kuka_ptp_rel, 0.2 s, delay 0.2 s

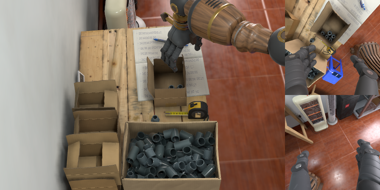R joints 0 15 112 27 -76 74, 557 -246 212, 55 24 -80, 39 -92 -1, 126, tips 0 -75 145, 23 74 147, 0 74 147, -23 74 147. L joints -11 75 97 74 -81 86, 420 573 254, 0 0 -100, -18 -98 1, 94, tips 0 59 146, 23 -53 147, 0 -53 147, -23 -53 147. Torso joints 763. Camera -217 1347 1434, 43 -39 -81, -73 -68 -6

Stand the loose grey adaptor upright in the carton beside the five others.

R: PTP_REL {A1 -0.04, A2 0.07, A3 0.04, A4 0.06, A5 0.04, A6 0.03}
L: PTP_REL {A1 0.37, A2 -1.23, A3 -2.30, A4 -1.36, A5 0.76, A6 -7.12}
L: GRIP(66.8)
L: SET_thumb({thumb_x 0.0, thumb_y -5.3, thumb_z 1.0})
L: SET_index({index_x 0.0, index_y 6.4, index_z 0.0})
L: SET_middle({middle_x 0.0, middle_y 6.4, middle_z 0.0})
L: SET_ring({ring_x 0.0, ring_y 6.4, ring_z 0.0})
